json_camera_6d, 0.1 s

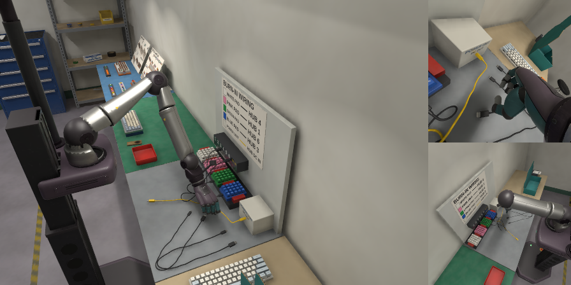R -13 294 1319, 4 83 56, 61 43 -67, 11, tips 17 29 106, 18 65 108, 6 43 74, -10 40 66, -21 39 60. Base. Camera 1838, -2 -84 -54
{"arm": {"position": [-0.013, 0.294, 1.319], "rotation": [0.795, -0.367, 0.484, 0.605, 0.425, -0.673], "gripper": 0.011, "thumb": [0.017, 0.029, 0.106], "index": [0.018, 0.065, 0.108], "middle": [0.006, 0.043, 0.074], "ring": [-0.010, 0.040, 0.066], "little": [-0.021, 0.039, 0.060]}, "base": [0.000, 0.000, 0.000]}

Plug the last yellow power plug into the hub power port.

{"arm": {"position": [-0.038, 0.283, 1.330], "rotation": [0.596, -0.489, 0.637, 0.801, 0.312, -0.510], "gripper": 0.011, "thumb": [0.017, 0.029, 0.106], "index": [0.017, 0.065, 0.108], "middle": [0.006, 0.044, 0.075], "ring": [-0.010, 0.040, 0.066], "little": [-0.022, 0.040, 0.059]}, "base": [0.000, 0.000, 0.000]}
